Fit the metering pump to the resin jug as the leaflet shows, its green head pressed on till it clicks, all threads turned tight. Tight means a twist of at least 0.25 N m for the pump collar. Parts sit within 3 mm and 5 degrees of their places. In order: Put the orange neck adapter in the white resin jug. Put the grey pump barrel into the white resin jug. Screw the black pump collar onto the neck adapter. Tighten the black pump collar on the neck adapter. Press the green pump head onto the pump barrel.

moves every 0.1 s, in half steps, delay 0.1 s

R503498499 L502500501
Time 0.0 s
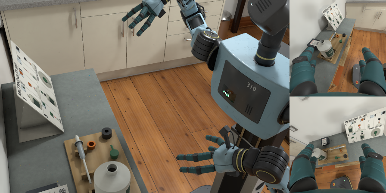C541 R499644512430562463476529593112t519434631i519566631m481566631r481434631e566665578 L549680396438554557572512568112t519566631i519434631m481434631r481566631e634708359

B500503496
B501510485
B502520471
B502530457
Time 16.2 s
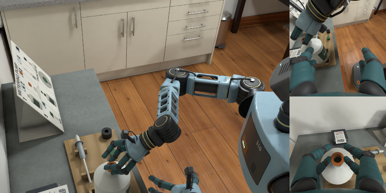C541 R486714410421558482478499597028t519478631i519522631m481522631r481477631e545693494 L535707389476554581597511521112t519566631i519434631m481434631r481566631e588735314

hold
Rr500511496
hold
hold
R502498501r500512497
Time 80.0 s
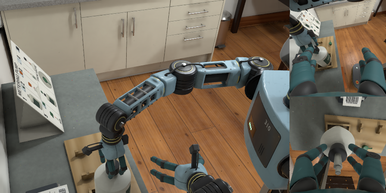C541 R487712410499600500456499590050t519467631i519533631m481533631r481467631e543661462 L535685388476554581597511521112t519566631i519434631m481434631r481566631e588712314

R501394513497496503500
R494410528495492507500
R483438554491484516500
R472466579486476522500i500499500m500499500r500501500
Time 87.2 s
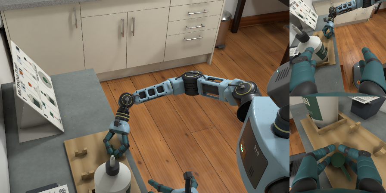C541 R485763461481559422403500523000t519490626i519504624m481524630r481476631e568718524 L535713389476554581597511521112t519566631i519434631m481434631r481566631e588741314

Rm500496501r500504500
hold
Rm500494500r500506500
R501484498m500493499r500507499
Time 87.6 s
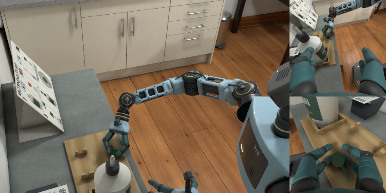C541 R485763461481559422403500523025t519479631i519520631m481525632r481475632e568718524 L535713389476554581597511521112t519566631i519434631m481434631r481566631e588741314

R502458496m500492498
R502422495500504500500r500508498
R503390493500510500500m500491498r500509498
R505368489500518500500m500491498r500510498
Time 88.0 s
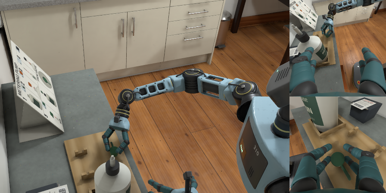C541 R485753460479559422403500526026t519479631i519521631m481524632r481475632e569714527 L535713389476554581597511521112t519566631i519434631m481434631r481566631e588741314

R505358485499526502500m500490497
R505358478497534501500r500511497
R508362473497540501500m500489497e517442525
R508372471497544501500m500489497r500512497
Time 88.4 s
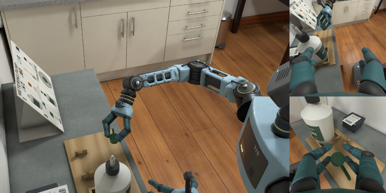C541 R485729458465559427410499543026t519479631i519521631m481524632r481475632e572705532 L535713389476554581597511521112t519566631i519434631m481434631r481566631e588741314

R507382468497546501500m500488497r500513497
R508394466497548501500m500487496r500513496
R506404466499550502500r500514496
R507410464499550502500m500486496r500515496
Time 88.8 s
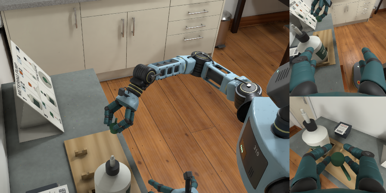C541 R485711453446559439425499566026t519479631i519521631m481524632r481476632e573697533 L535713389476554581597511521112t519566631i519434631m481434631r481566631e588741314

R506416461499550502500r500515495
R505422459497550501500m500485495r500516495
R504426456497550501500
R504432451499550502500m500484495r500517495
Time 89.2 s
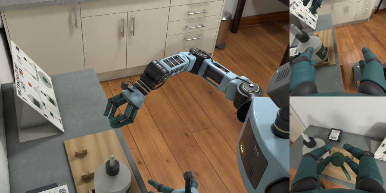C541 R486698446431558457446499584026t519479631i519521631m481524632r481476632e566691528 L535713389476554581597511521112t519566631i519434631m481434631r481566631e588741314

R506438446499552502500r500517494
R505448439499552502500m500483495r500518494
R506456433499552502500m500483494
R504468425499550502500m500482494r500518494
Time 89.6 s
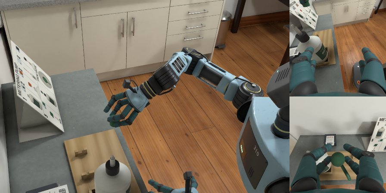C541 R486689437421558479473499596026t519479631i519521631m481524632r481476632e556684515 L535713389476554581597511521112t519566631i519434631m481434631r481566631e588741314

R504480417501550503500r500519493
R504492410502550501500m500481494
R504504406502550501500r500520493
R504514406501546503500m500480493
